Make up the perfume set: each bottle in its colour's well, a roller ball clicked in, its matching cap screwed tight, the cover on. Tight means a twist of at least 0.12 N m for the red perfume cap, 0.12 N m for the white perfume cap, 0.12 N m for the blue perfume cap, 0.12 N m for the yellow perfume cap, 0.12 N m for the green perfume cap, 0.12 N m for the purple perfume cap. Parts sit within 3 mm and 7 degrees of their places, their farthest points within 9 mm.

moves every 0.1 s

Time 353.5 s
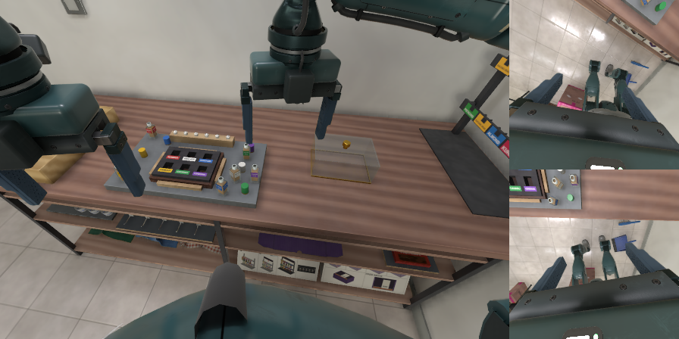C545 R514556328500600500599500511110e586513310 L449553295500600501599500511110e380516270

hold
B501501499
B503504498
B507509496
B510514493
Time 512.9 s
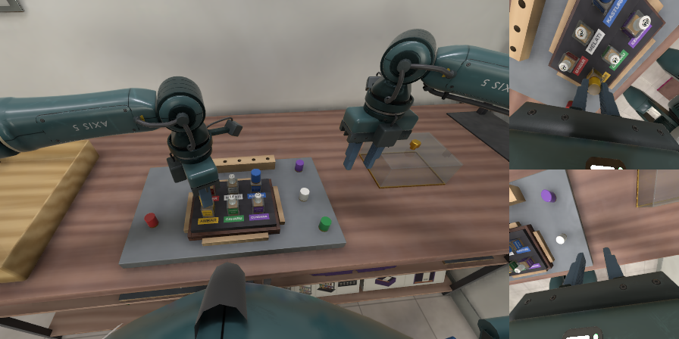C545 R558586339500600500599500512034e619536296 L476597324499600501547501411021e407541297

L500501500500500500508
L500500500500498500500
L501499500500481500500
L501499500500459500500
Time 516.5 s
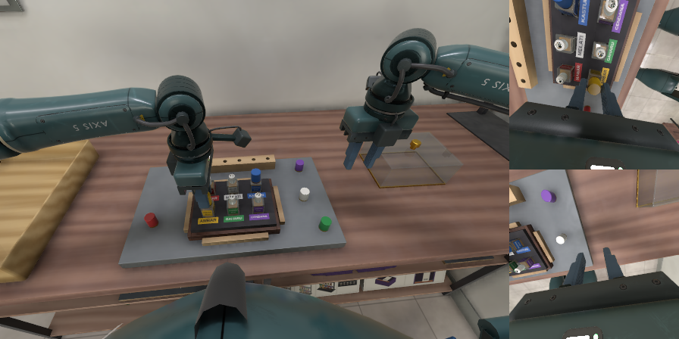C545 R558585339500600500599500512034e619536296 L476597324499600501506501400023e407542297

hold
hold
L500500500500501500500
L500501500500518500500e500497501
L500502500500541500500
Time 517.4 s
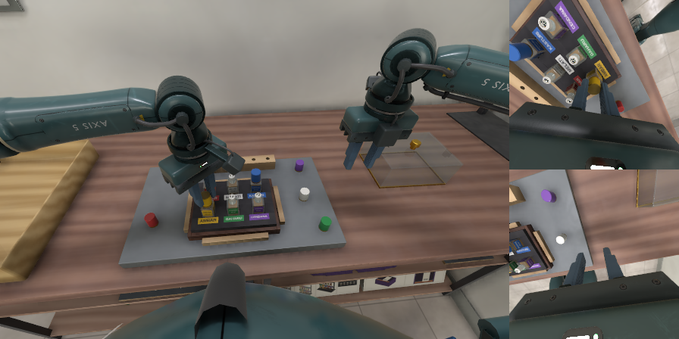C545 R558585339500600500599500512034e619536296 L476597324500600501426500433022e407542297

L500502500500558501500
L500502500500558500500e500499501
L500502501500559500500
L500502501500559500500
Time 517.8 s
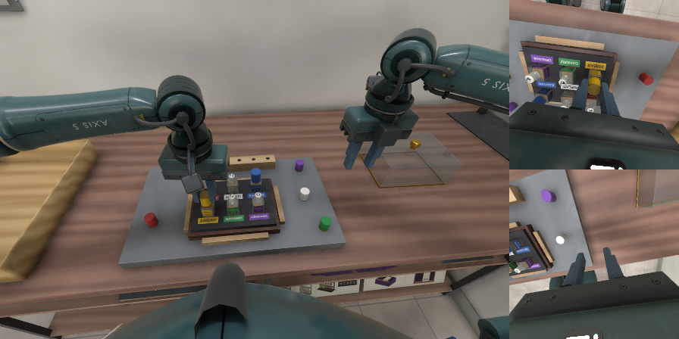C545 R558585339500600500599500512034e619536296 L477597324499600501401499510022e407541297

L500502501501559500500
L500502501501559500500
L500502501501559500500
L500502501501558500500e500499501
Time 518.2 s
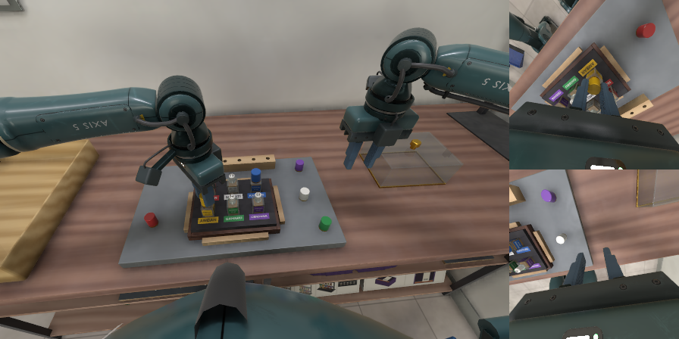C545 R558585339500600500599500512034e619536296 L476597324499600500441499581022e407542297

L500502501501558500500
L500502501501559500500
L500502501501559500500
L500502501500559500500
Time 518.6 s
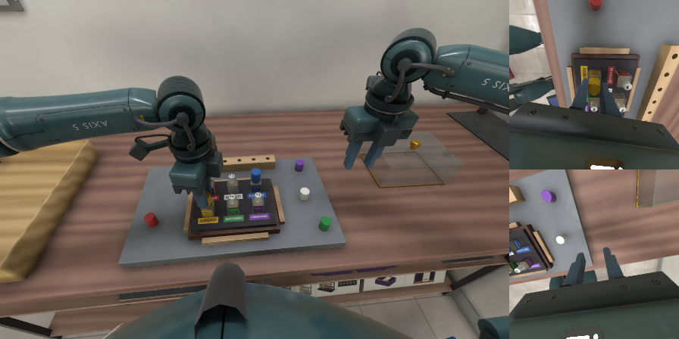C545 R558585339500600500599500512034e619536296 L476597324499600501520500598022e407541297

L500502501500559500500
L500502501501559500500e499499500
L500502501501559500500
L500502501500558500500
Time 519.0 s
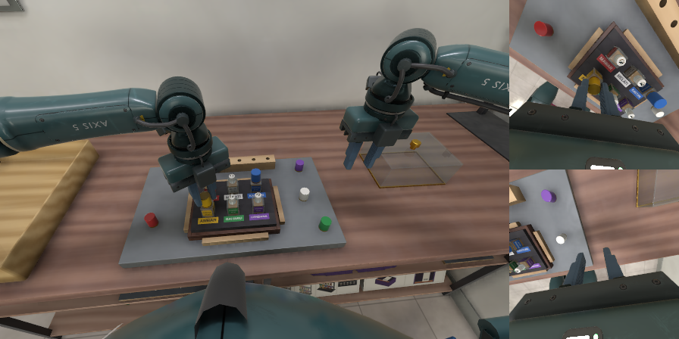C545 R558585339500600500599500512034e619536296 L476597324499600501586500550022e407541297

L500502501500558500500
L500502500501559500500
L500502500501559500500
L500502500500559500500e500499501
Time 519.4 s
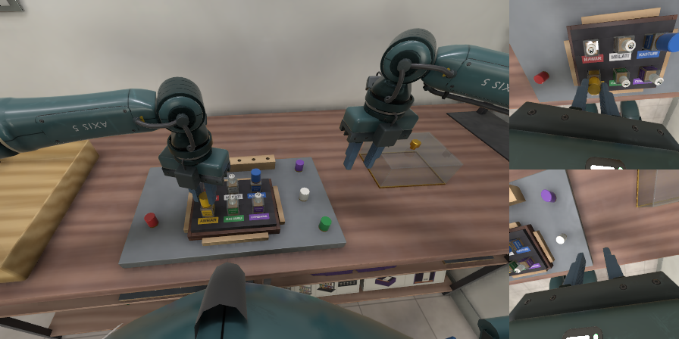C545 R558586339500600500599500512034e619536296 L476597324499600501595501470022e407541297

L500502501500559500500
L500502500500557500500
L500502500500540500500
hold
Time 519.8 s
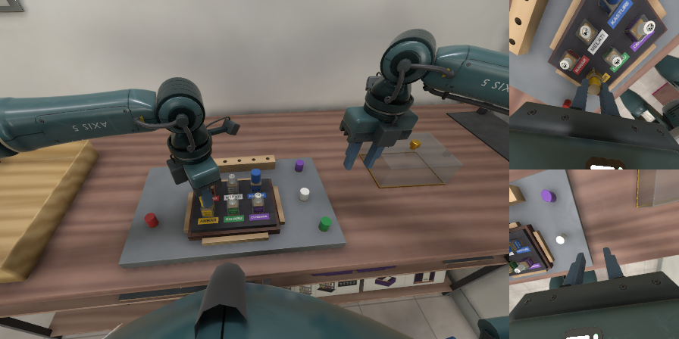C545 R558586339500600500599500512034e619536296 L476597324499600501550501413022e407541297

L500502500500504500500
hold
hold
L500500500500500500500
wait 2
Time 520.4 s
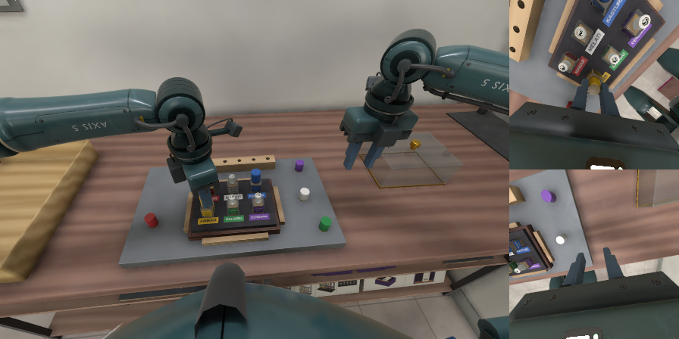C545 R558586339500600500599500512034e619536296 L476597324499600501546501411022e407541297

hold
L500500500500500500510
L500500500500500500507
hold
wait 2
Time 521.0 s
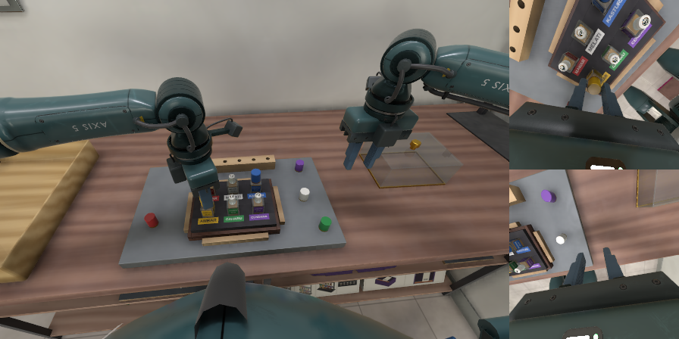C545 R558586339500600500599500512034e619536296 L476597324499600501546501411029e407541297

L500500500500485500500
L500500500500462500500
L501500500500447500500
L501500500500442500500
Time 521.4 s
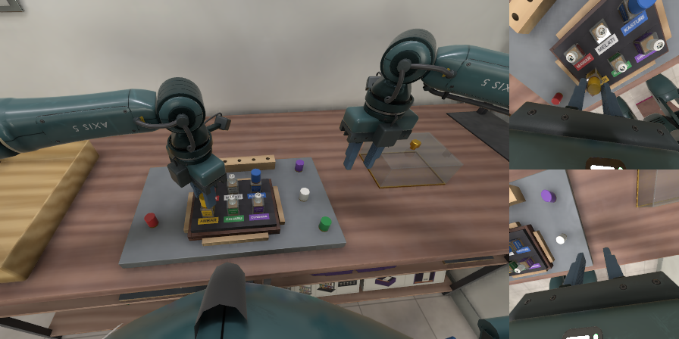C545 R558586339500600500599500512034e619536296 L476597324499600501580501440029e407542297

L500500500500442499500
L499500500500441499500
L499501500500441500500
L500501500500441500500e502499501
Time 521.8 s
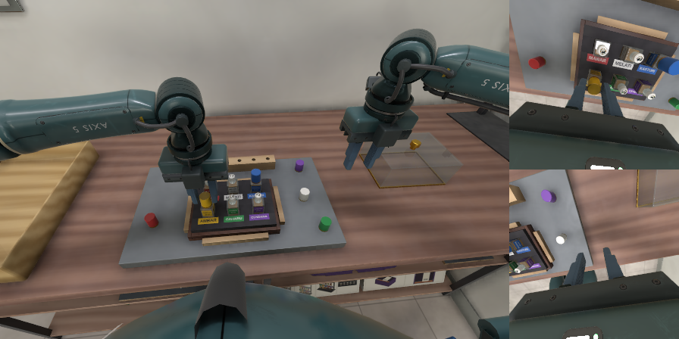C545 R558586339500600500599500512034e619536296 L476597324499600501598500519029e407542297

L501500500500442500500
L500499500500442499500
L500500500500442499500
L500500500500442500500
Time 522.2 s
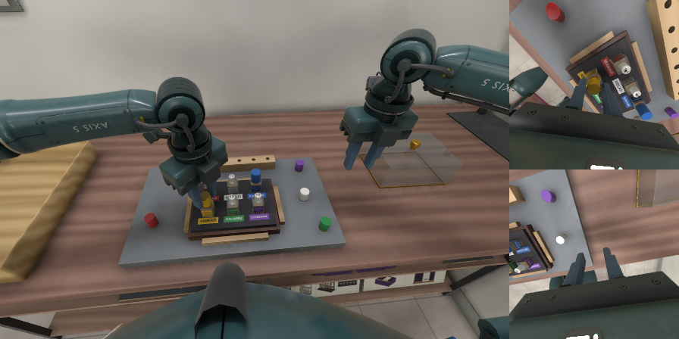C545 R558586339500600500599500512034e619536296 L476597324500600501552499585029e407542297

L500500500500456500500
L500500500500478500500
hold
hold
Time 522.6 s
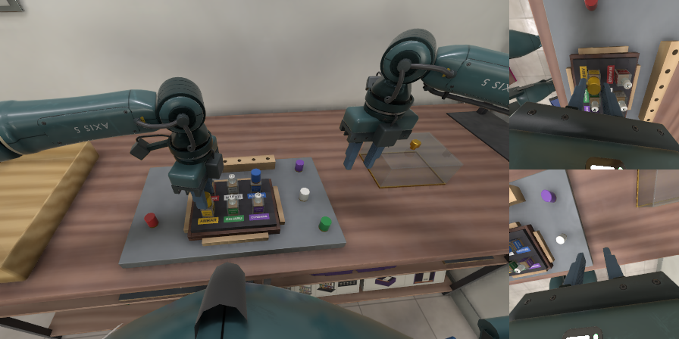C545 R558586339500600500599500512034e619536296 L476597324499600501515499599029e407543297

L500500500500500500489
hold
hold
hold
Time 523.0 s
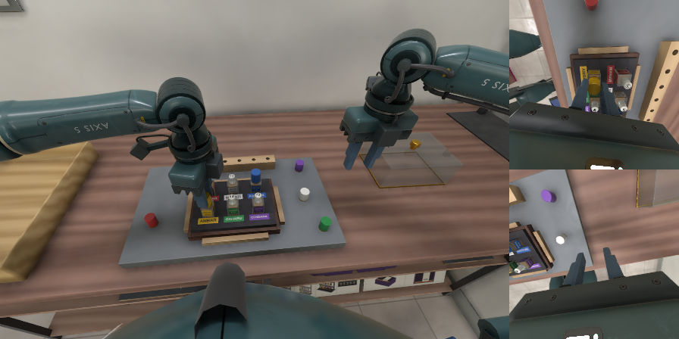C545 R558586339500600500599500512034e619536296 L476597324499600501515499599022e407543297

hold
L500501500500514500495
L500502500500536500500e500498500
L500502500500552500500
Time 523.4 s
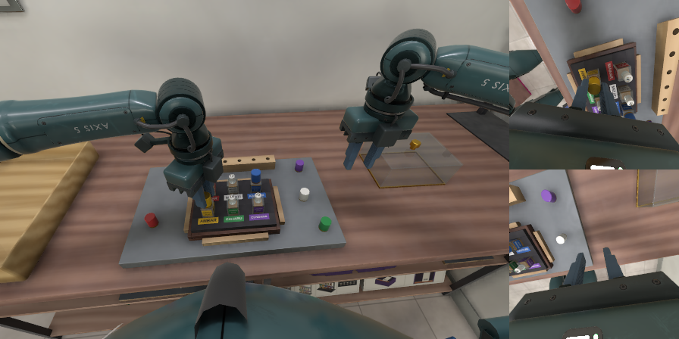C545 R558586339500600500599500512034e619536296 L476597324499600501545499589022e407543297

L500502500500556500500
L500502500500557500500
L500502500500557501500
L500502501500553501500
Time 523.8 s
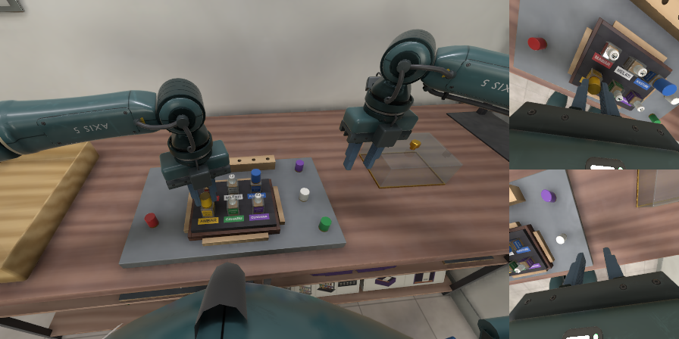C545 R558586339500600500599500512034e619537296 L477597324499600501596500529022e407542297

L500502501500546501500
L500502501500536500500
L500502501500527500500
L500502501500517500500
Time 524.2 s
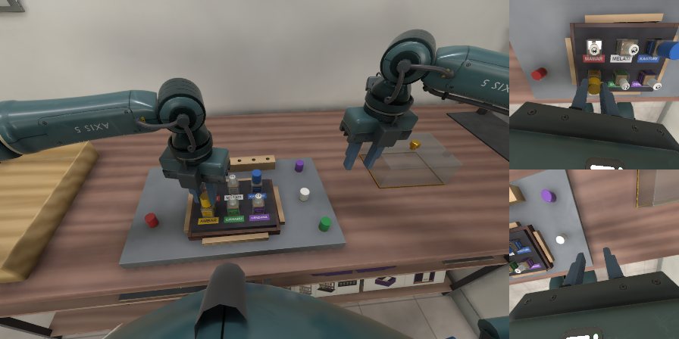C545 R558586339500600500599500512034e619537296 L477598324500600500599500485022e407543297

hold
L500500500500500500500
hold
hold
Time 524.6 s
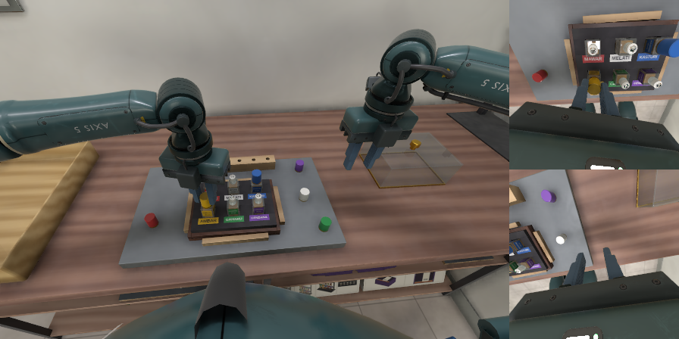C545 R558586339500600500599500512034e619536296 L477597324500600500599500484022e407543297

hold
hold
L500501500500506500500
L500502500500511501500
L500502500501510501500
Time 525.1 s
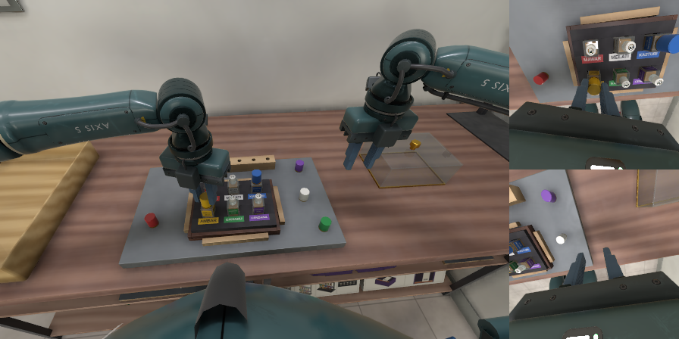C545 R558586339500600500599500512034e619536296 L477598324499600500597501477022e407543297

hold
hold
L500500500500500500500
hold
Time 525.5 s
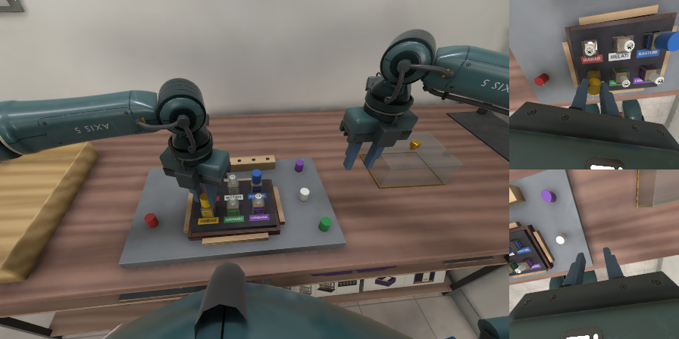C545 R558586339500600500599500512034e619536296 L477597324499600501597501477022e407543297

hold
hold
L500500500500501500512
hold
hold
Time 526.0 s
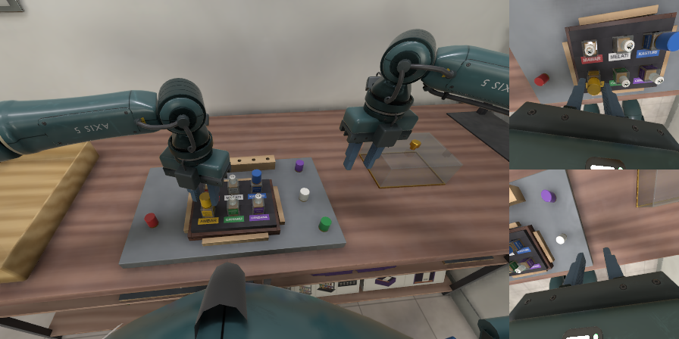C545 R558586339500600500599500512034e619536296 L477597324499600501597501476034e407543297

hold
hold
L499491500500489500500
L498481500500472500500
L490476500500458500500
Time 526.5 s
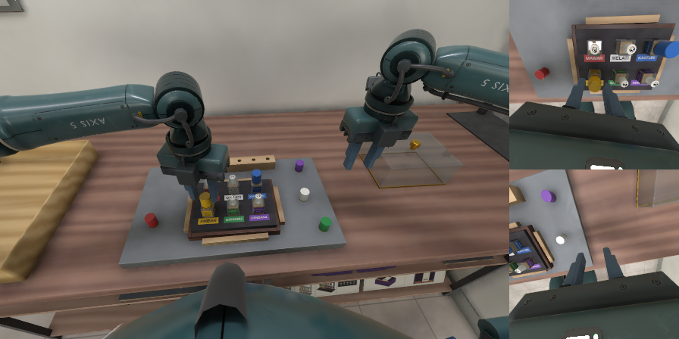C545 R558586339500600500599500512034e619536296 L476594324499600501600501493034e407541297

L479478499500451500500
L470486498500449500500
L466494497500448500500
L464499497500448500500
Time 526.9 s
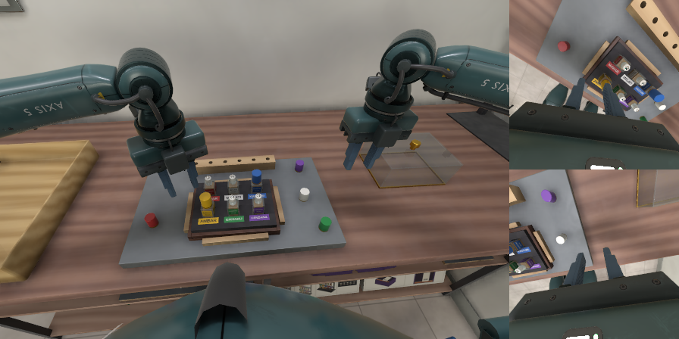C545 R558586339500600500599500512034e619536296 L465588323499600501580500560034e398538291

L463500498500448500500e474497477
L464502498500449499500
L465504497500448500500
L471513497500448500500
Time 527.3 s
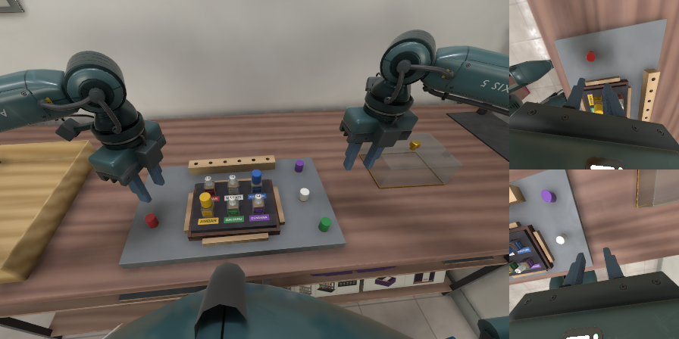C545 R558586339500600500599500512034e619537296 L450588322499600501518499598034e388538281

L478524498500448500500
L486532499500449500500
L492534500500451500500e495511494
L497531500501461500500
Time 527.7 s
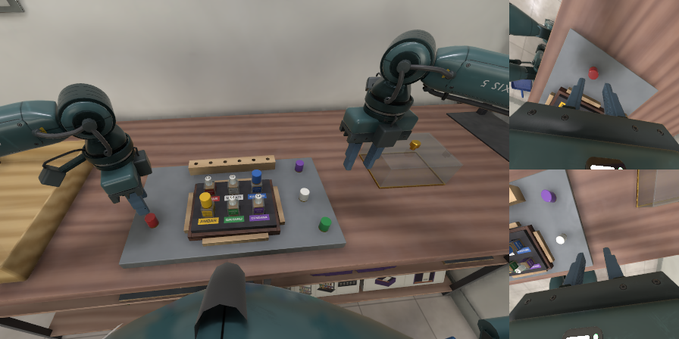C545 R558586339500600500599500512034e619537296 L444600321499600500448499585034e384543276

L499525500500473500500
L500515500500485500500
L500506500
L501501500
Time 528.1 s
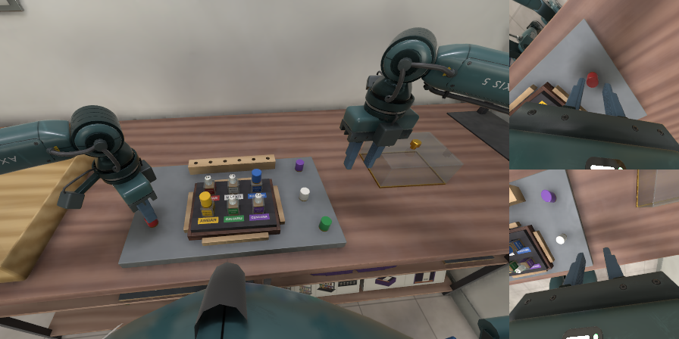C545 R558585339500600500599500512034e619536296 L443607321499600501427499569034e384545276

hold
hold
L500505499
L501512498
